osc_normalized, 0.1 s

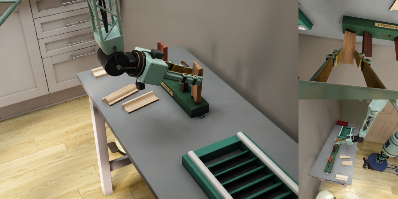R 936 243 167, 88 0 -47, 0 100 0, 55. Camera 268 -766 968, 35 72 -60, 89 -45 -2

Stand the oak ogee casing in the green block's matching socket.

[0.000, 0.000, -0.014, -0.006, -0.003, 0.000, 0.50]
